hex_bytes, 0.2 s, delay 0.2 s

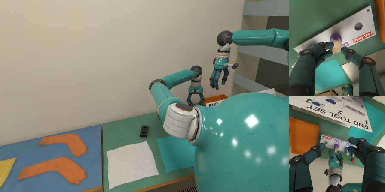R 361 400 837, -1 100 0, -82 -1 -57, 52, tips 0 -35 145, 12 35 147, -12 34 146. L 278 605 982, 1 100 -1, 96 -1 -29, 17, tips 0 18 146, 12 -15 147, -12 -17 147. Base. Camera 1535, -5 46 89, 99 10 0

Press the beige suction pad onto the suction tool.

800800800800800800947800800800800800800800800800800800800800800800FD18007DA80080082C801800825800800800800
